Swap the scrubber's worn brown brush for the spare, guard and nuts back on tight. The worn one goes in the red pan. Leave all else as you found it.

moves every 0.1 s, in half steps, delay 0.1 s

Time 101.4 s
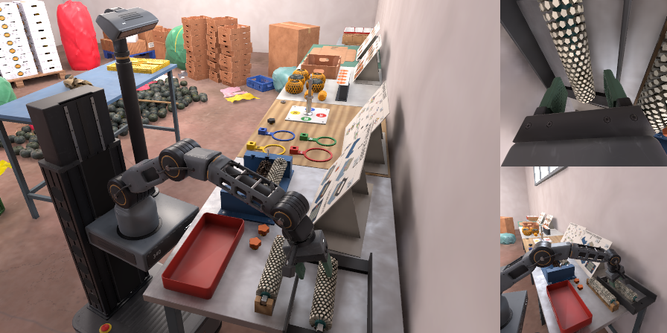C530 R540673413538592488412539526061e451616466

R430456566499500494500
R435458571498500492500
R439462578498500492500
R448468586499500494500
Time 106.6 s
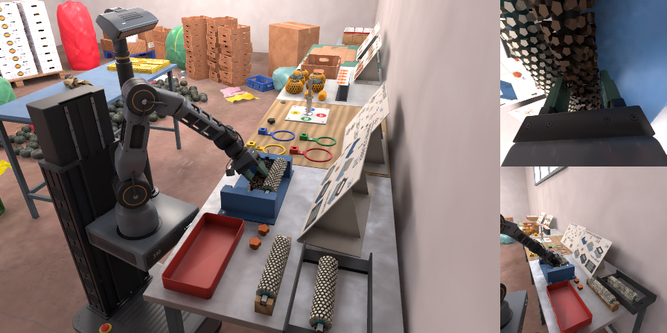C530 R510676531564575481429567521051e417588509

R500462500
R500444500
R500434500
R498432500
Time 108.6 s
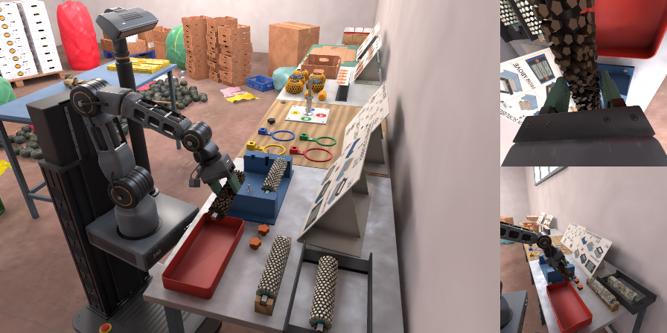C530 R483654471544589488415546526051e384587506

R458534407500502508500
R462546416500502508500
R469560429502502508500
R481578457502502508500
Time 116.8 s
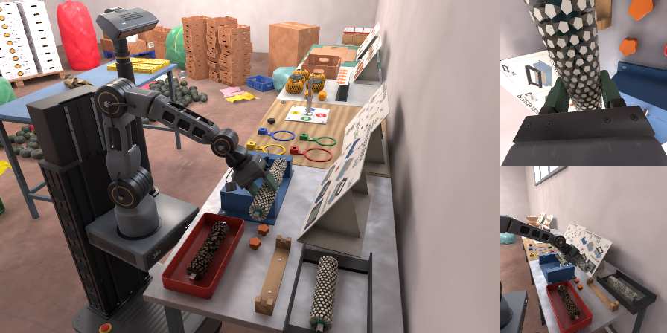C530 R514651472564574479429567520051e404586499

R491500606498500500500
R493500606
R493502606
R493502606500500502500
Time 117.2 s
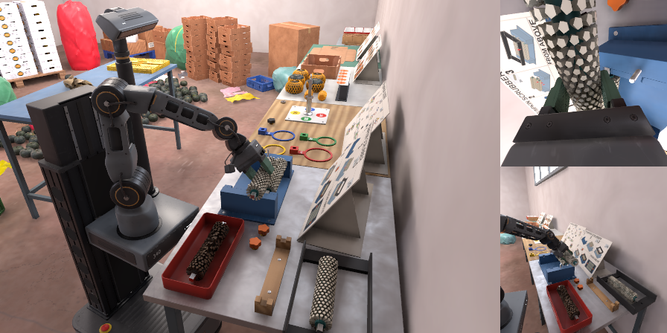C530 R512650495564574478429567519051e400586500

R494500608498500502500
R493500606
R492504602498498500500
R493514587
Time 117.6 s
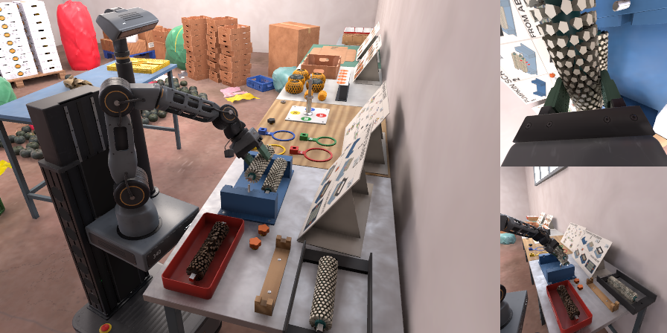C530 R510650518563574477428567519051e402586501

R498526568
R498544539
R499556516
R498554502
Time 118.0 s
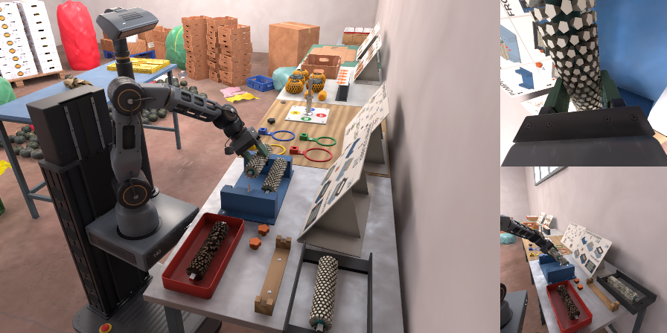C530 R509658530563574477428567518051e408586505

R500540500
R500522500
hold
hold
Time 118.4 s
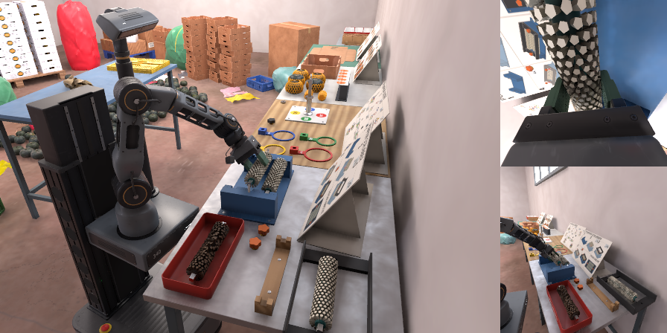C530 R510665530563574477428567518051e412587507

R498498498
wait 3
R500502500
R502506500
R502508500
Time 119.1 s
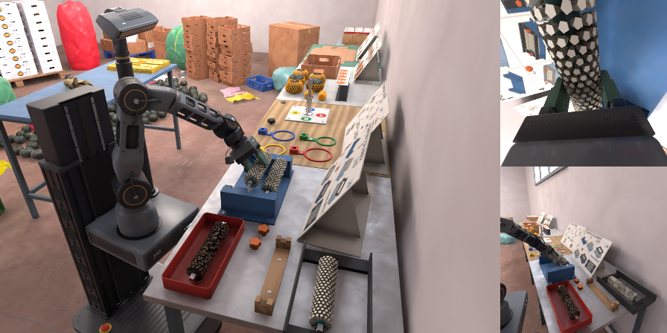C530 R509665530563574477428567518051e412587507

R502510500
R500510500
R500508502
R501504504
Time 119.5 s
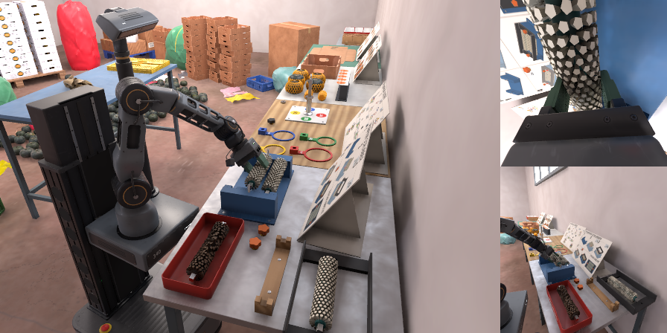C530 R510668530563574477428567518051e413587507

R501500506
R501500504
R500502502504500499500
R500504502506500499500
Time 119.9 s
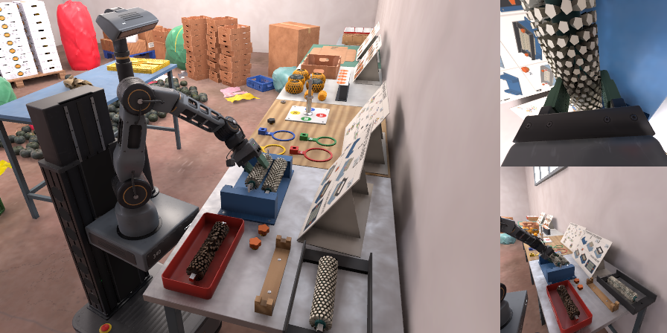C530 R510668531563574477428567518051e414588508

R500504502505500497500
R500506500505500497500
R500508500
R500510498502500500500
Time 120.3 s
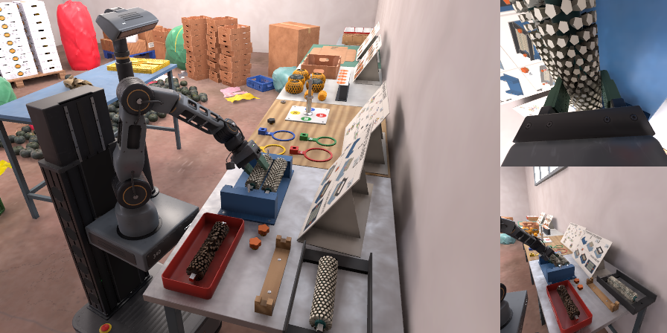C530 R510670531564574481429567521051e414587507

R500510498
R500510500
R500510500
R500510500
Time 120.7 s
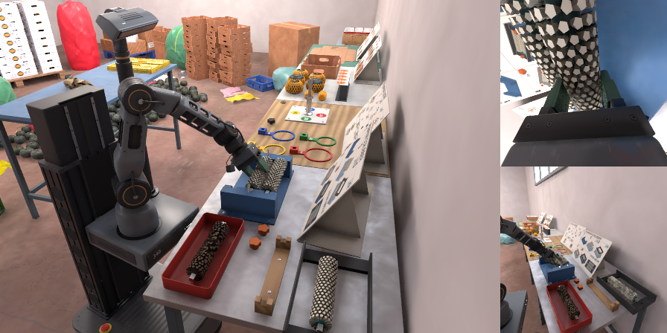C530 R510672531564574481429567521051e415588508

R500510500
R500510500
R500510500
R500510500
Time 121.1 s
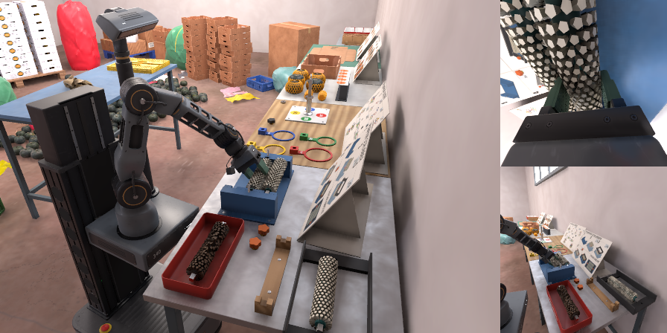C530 R510675531564574481429567521051e416588508

R500510500
R500508498
R500506498
hold
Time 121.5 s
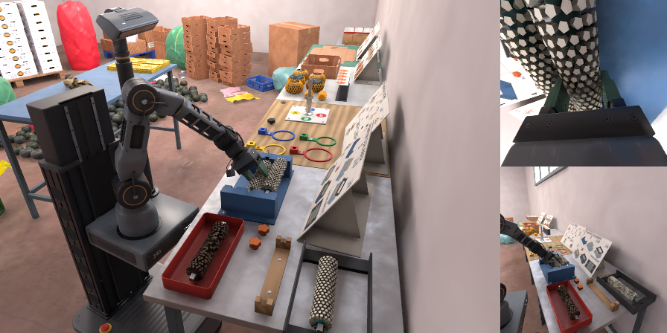C530 R510676531564574481429567521051e417588509

hold
R500500500
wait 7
R500500500500500500510
R500500500500500500507
hold
hold
hold
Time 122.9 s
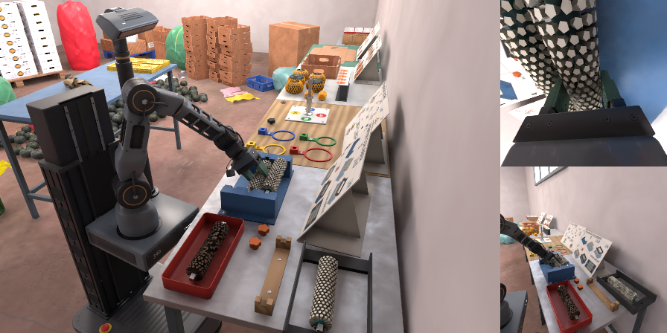C530 R510676531564574481429567521053e417588509

hold
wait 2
R488488502
R475474505
R462458506
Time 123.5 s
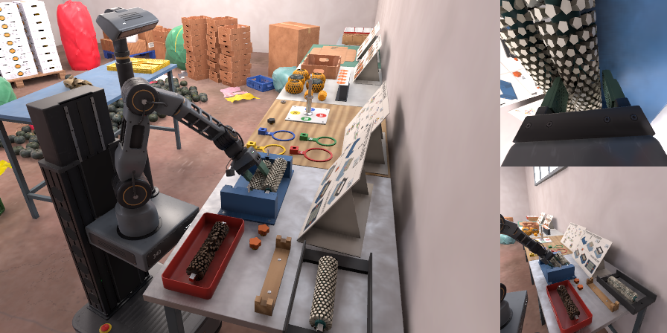C530 R509676531564574481429567521058e416588509

R454444503
R445430491
R443424473500500502503
R459436451501500504500
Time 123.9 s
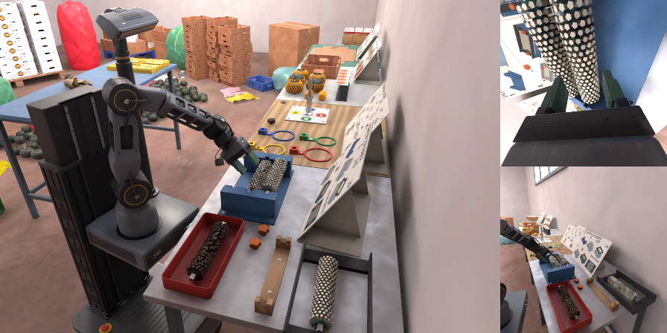C530 R499663531565574481429567521058e403586502

R480450431501500506500
R500470412502500508500
R516484401502500508500
R523490395502502508500
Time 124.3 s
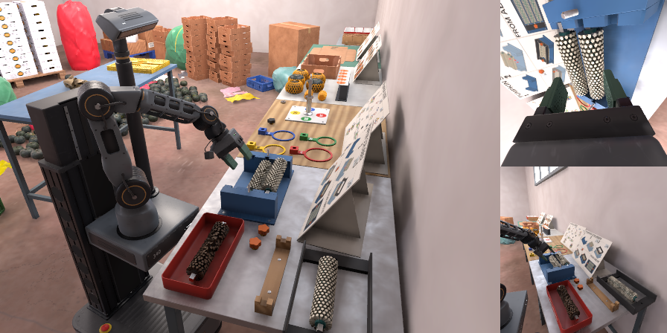C530 R494652517562577483427564522061e388587496

R523492395502502508500
R526494397502500508500
R528496396502500510500
R530500396502502510500
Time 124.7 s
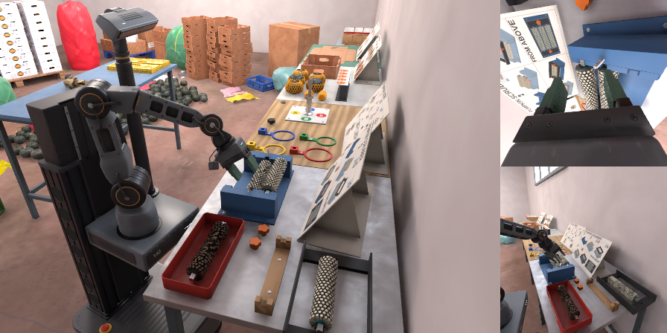C530 R499651495557580484423559523061e389586500

R530506396502502508500
R533510395502500508500
R534514397502500508500
R534518399502500508500
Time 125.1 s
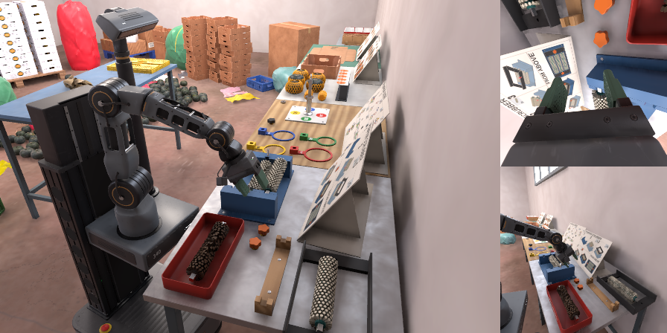C530 R506651472552584485419554524061e401586500

R534520399499500506500
R536522399499502506500
R538522398502502508500
R541522402502500508500
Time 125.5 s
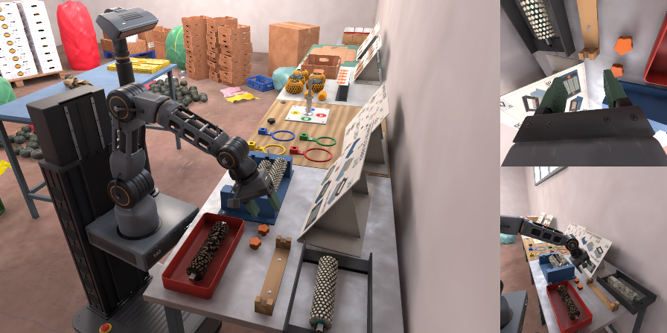C530 R513656450547587486416549525061e416588492

R546522405502500508500
R553520409502500508500
R559520412501500506500
R569520418501502506500
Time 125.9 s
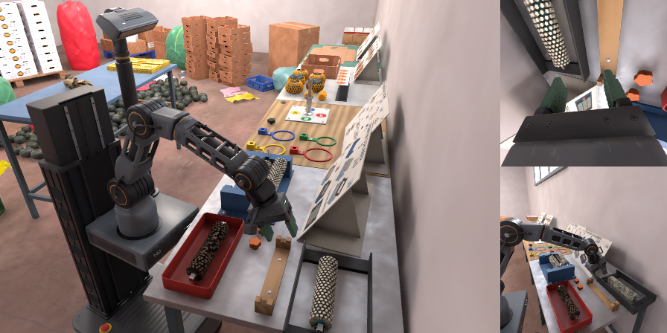C530 R523660429541590488413543525061e432596479

R574520425502502508500
R569536439501500506500
R558550455500500502500
R541548473
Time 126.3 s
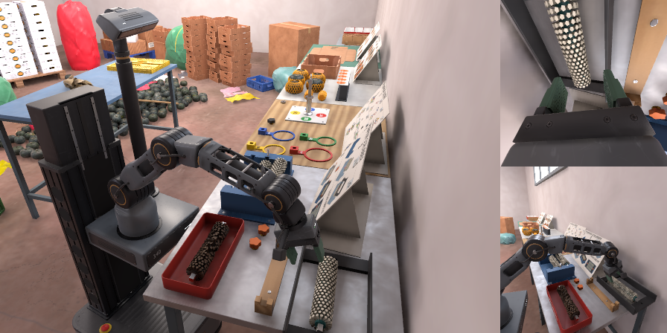C530 R537665413536593490411538526061e449613466

R524538489
R512520498498500500500
hold
hold
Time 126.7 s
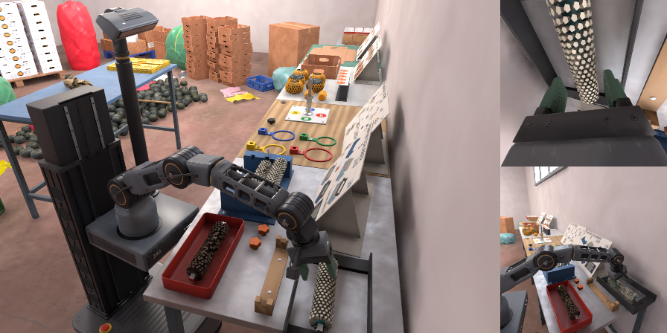C530 R543673410536593490411537526061e455624462

hold
hold
R506516499500502500497
R513534495
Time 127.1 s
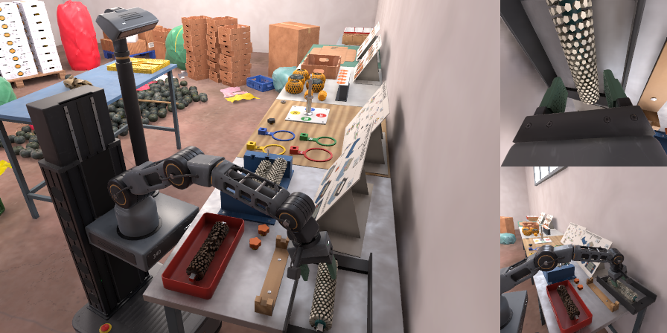C530 R544674410536593489411537526061e455624462

R517544494
R517542494
R514534497
R509526496
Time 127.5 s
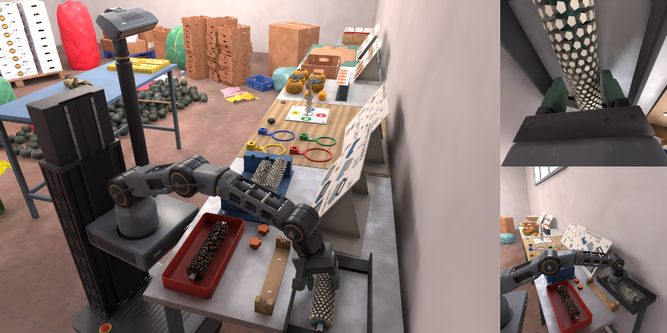C530 R547683409536593489411537527058e458630461

R505514497500500498500
hold
hold
R498498500500500500460
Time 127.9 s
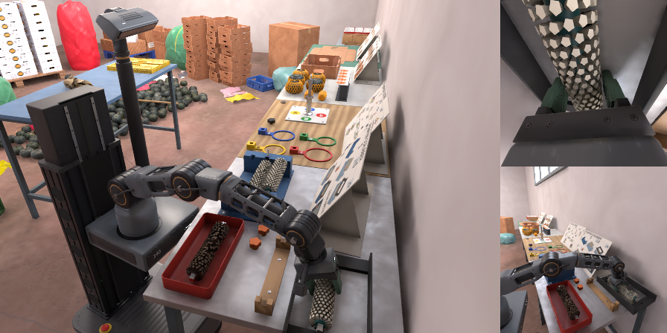C530 R548685408536593489411538527058e459633460

R500498500500500500460
R500498500500500500460
R500500500500500500460
R500500500500500500490
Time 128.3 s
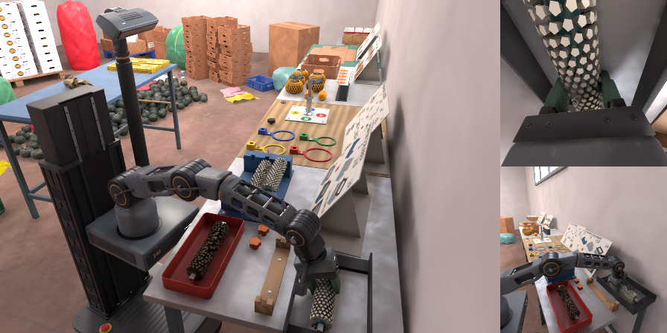C530 R548685408536593489411538527051e459632460

R500500500500500500490
R500500500500500500490
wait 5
R500482500
R498462500
R491434504499500494500
R481418508498500490500
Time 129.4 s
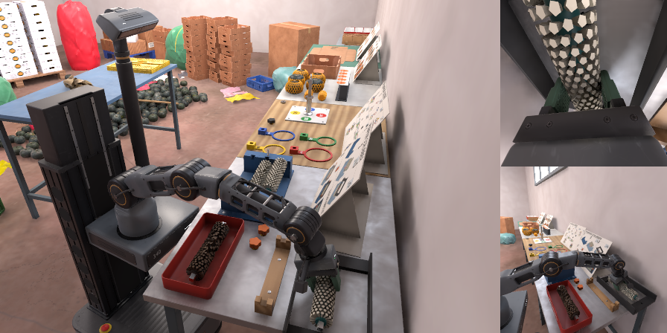C530 R548681408536593489411538527050e459632460

R457416521496500489500
R436430536496500491500
R420442549499500494500
R416454556499498496500
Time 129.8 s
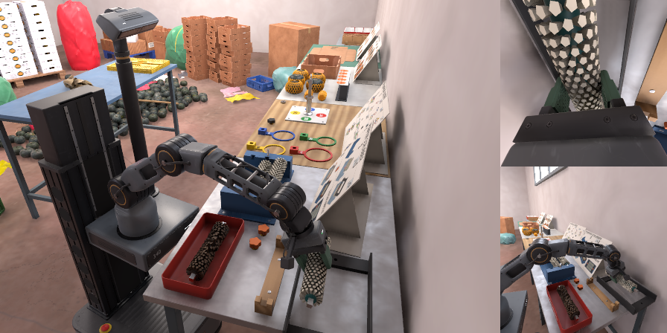C530 R540665413543589487415545526050e448612467

R422464569499498496500
R433470583498500498500
R448480594498500498500
R457486601
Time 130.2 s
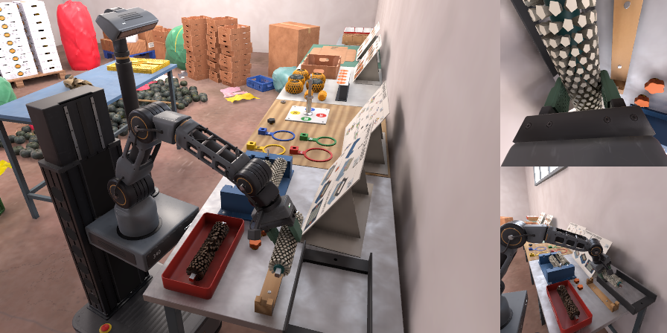C530 R523656427547587486416549525050e430595480

R466492603500500500500
R471494606498500500500
R475496607498500498500
R476496609
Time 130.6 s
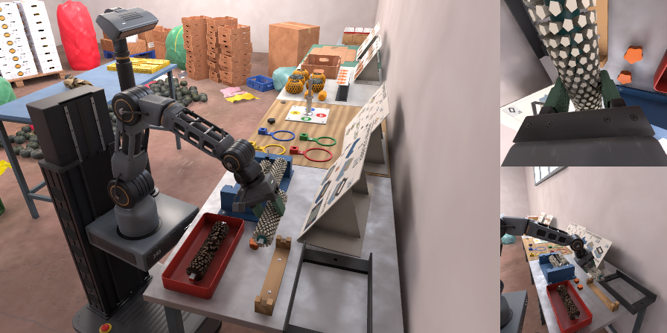C530 R515654450548587484417550524050e417588492

R476496609
R477496607498498500500
R478496609498498498500
R478496609498500498500
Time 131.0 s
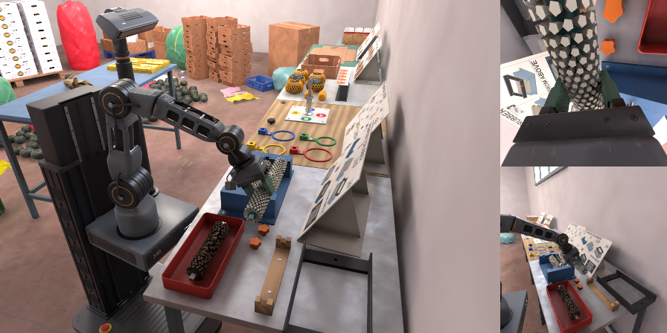C530 R510654473548586483417551523050e406586499

R478496609
R477496607498500498500
R477496607
R478496609
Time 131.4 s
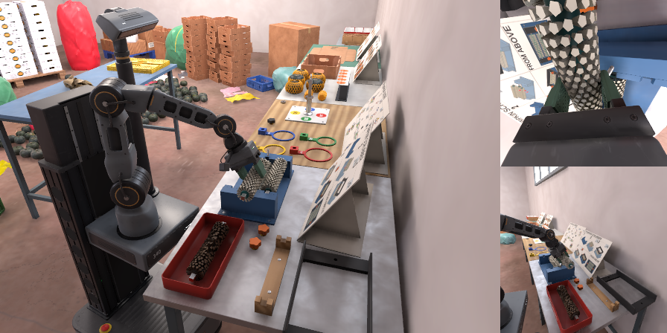C530 R504653497550585481418553523050e398586500

R480496610498500498500
R480496608
R480504600
R483516587500498500500
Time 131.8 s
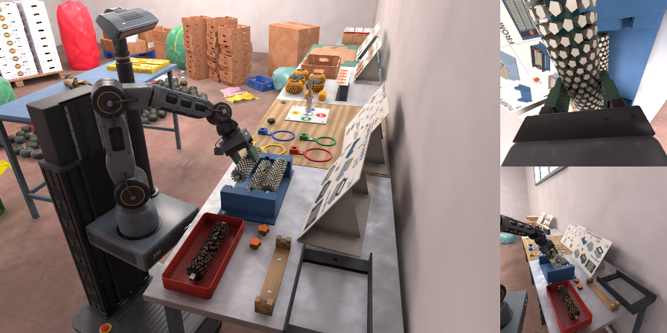C530 R499652520551584480419554522050e398586499

R488536562
R495554536500500498500
R499556515
R501542504
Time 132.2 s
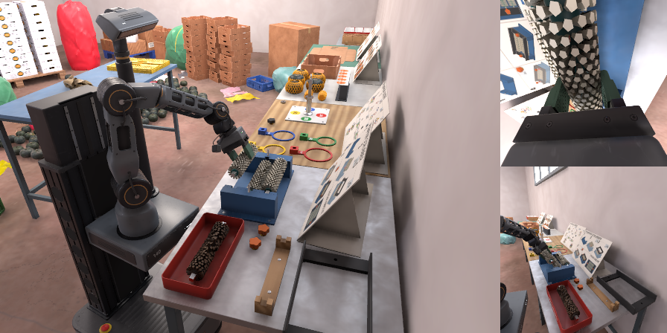C530 R496660534551584480419555521050e403586502

R500522500
hold
hold
hold
hold
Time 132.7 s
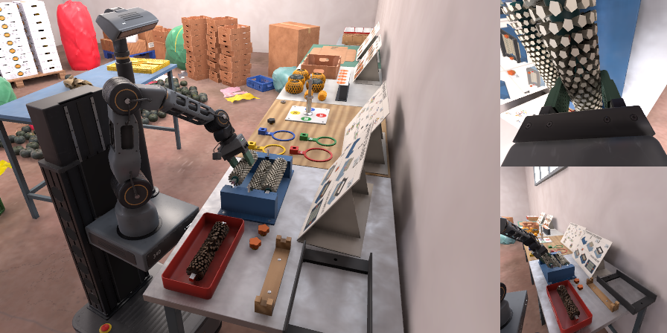C530 R496666534551583480419555521050e405586504

R500502500
R500506502
R500510502
R500510500
R500508500
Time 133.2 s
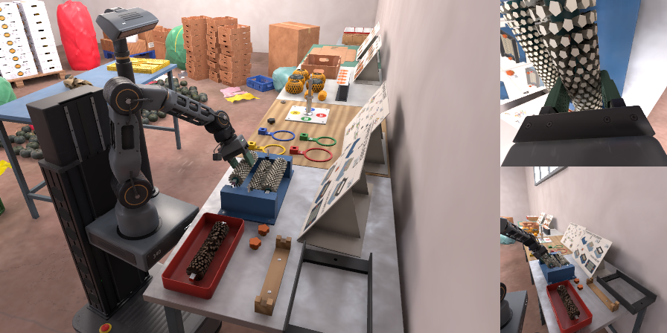C530 R496667535551583480419555521050e406586504

R500506502
R501502506
R501500506
R501502504502500500500
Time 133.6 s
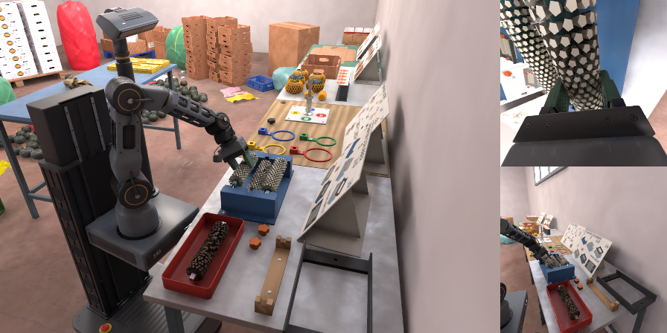C530 R496669535551583480419555521050e407586505

R500504502504500499500
R500506502506500499500
R500506502506500499500
R500506502506500499500
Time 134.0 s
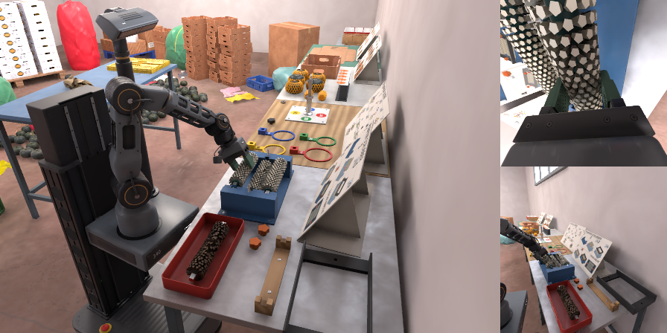C530 R496670535552584483420555523050e407586505

R500508500
R500510500
R500510500
R500506500
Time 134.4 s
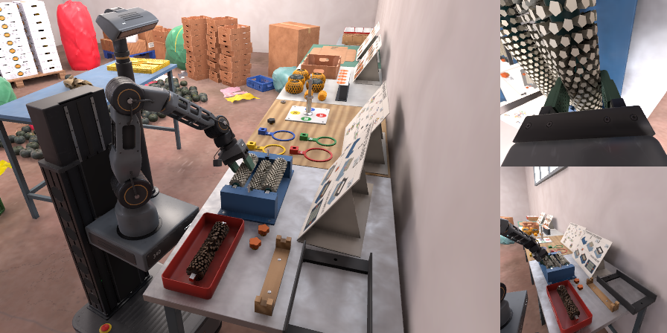C530 R496672535552584485420554524050e407586505

R500506500500500500500
hold
hold
R500500500500500500500
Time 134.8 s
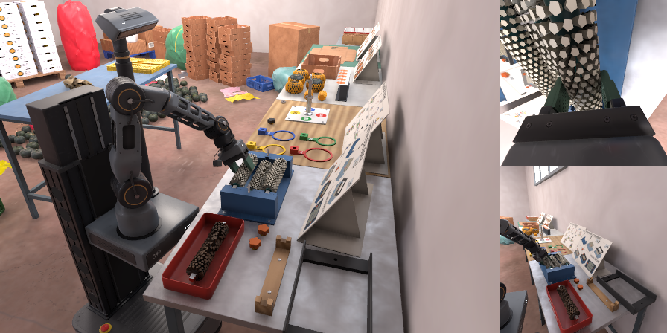C530 R496672535553583485420555524050e407586505

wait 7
R500500500500500500510
hold
hold
hold
hold
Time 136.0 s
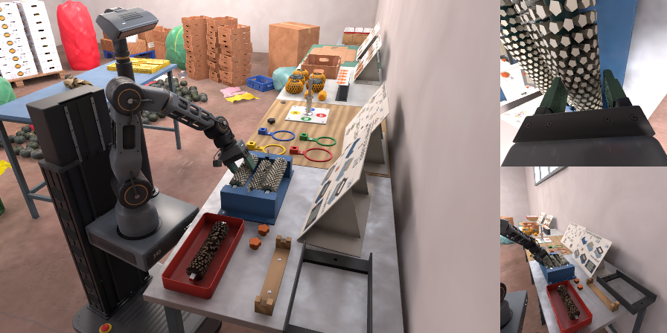C530 R496672535553583485420555524060e407586505

hold
R490488502500500502500
R480474504
R471454500
R471440490
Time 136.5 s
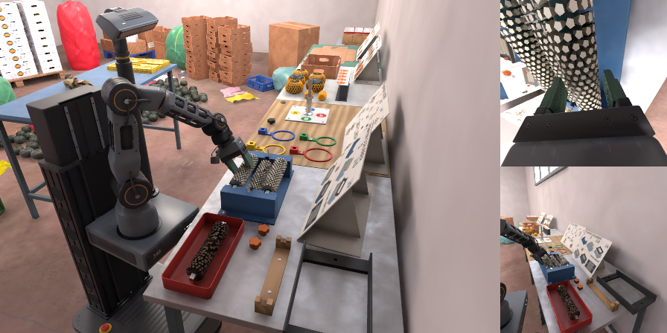C530 R493668536553584485420555524060e405586503

R483434465
R495438438500500502480
R509458414501500506500
R519476402502500508500
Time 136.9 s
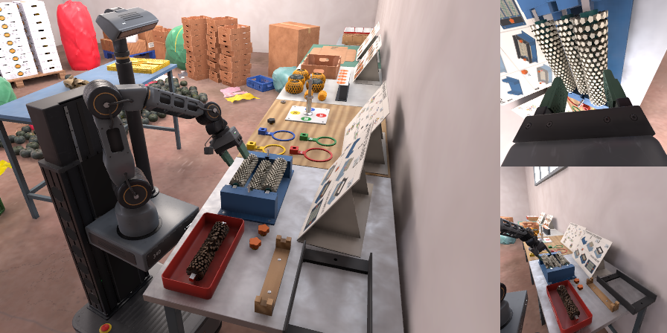C530 R490654526552584485419554524060e394586497

R524490399502500508500
R526496399502500508500
R528498398502500508500
R528500396502502508500
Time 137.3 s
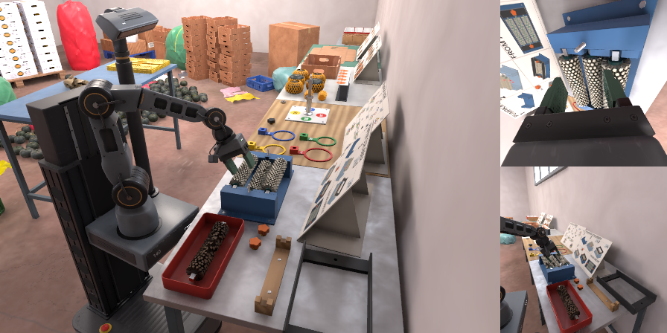C530 R496652504547588487416548525060e391586498

R528500396502502508500
R530504398500500508479
R532508397500500508500
R532510397502500508500
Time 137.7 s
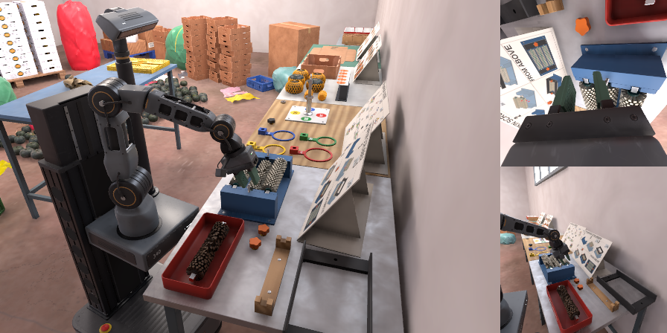C530 R502652482541590488413543526028e398586500

R534512397501500506500
R536516397501502506500
R536518399501502506500
R537520401501500504500
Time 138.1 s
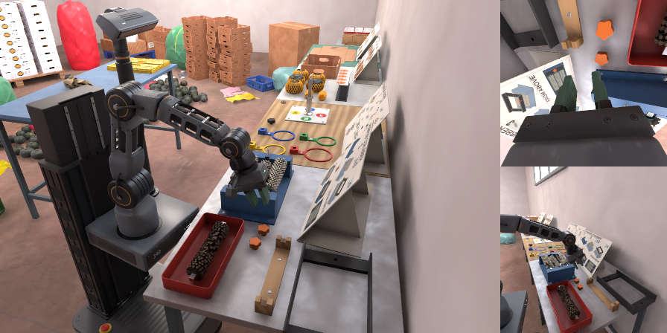C530 R509655460536593490411538527028e412587495

R537520401501500506500
R537520401499500506500
R537524402502500508500
R537526402502502512500
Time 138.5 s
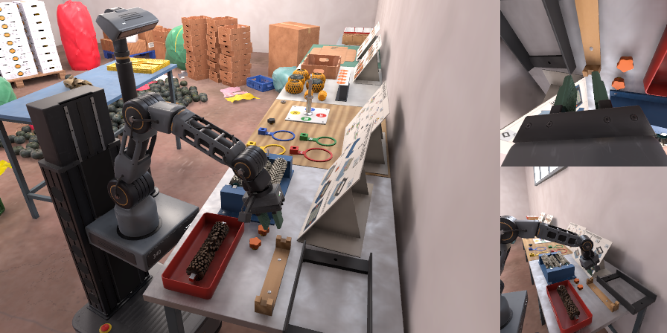C530 R517659438532594491410533526028e427592485

R539532404503502516500
R541536410504500518500
R537544423506500521500
R530550439507500523500
